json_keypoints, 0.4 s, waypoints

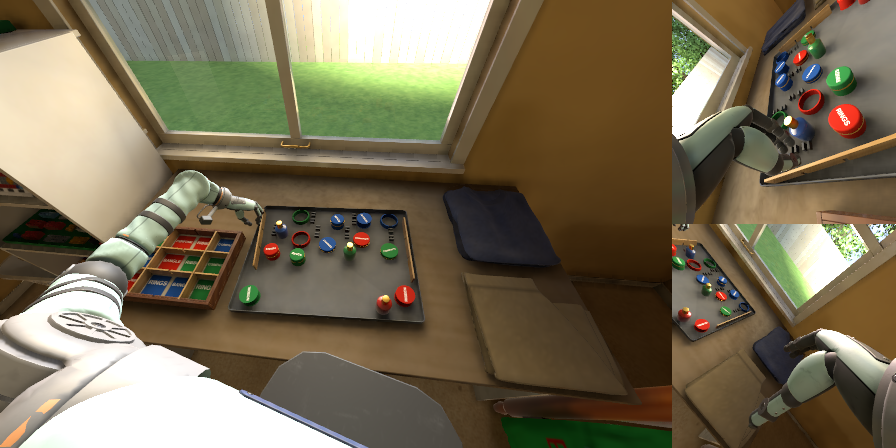R 298 -363 442, -1 0 -100, 92 39 -1, 81, tips 13 -10 103, 18 89 104, 3 90 105. L 461 444 104, 0 0 -100, -68 73 -1, 11, tips 13 -28 105, 18 -51 106, 3 -51 106. Camera 102 26 665, 60 22 -77, 32 -95 -2
{"right": {"points": [299.2, -363.1, 561.8, 251.9, -382.7, 442.1, 344.8, -344.0, 441.4], "thumb": [12.6, -10.4, 103.3], "index": [17.8, 89.0, 104.3], "middle": [3.4, 89.6, 105.3]}, "left": {"points": [460.8, 444.5, 223.9, 450.6, 455.4, 103.9, 471.7, 432.6, 104.0], "thumb": [13.0, -27.7, 104.7], "index": [17.6, -51.4, 105.6], "middle": [3.4, -51.3, 105.8]}}

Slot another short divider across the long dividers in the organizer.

{"right": {"points": [298.3, -364.1, 561.9, 251.0, -383.5, 442.3, 343.9, -345.0, 441.5]}, "left": {"points": [463.8, 442.5, 215.9, 457.2, 456.6, 95.9, 470.5, 428.7, 95.9], "thumb": [13.1, -27.3, 104.7], "index": [17.6, -51.6, 105.7], "middle": [3.4, -51.2, 105.9]}}
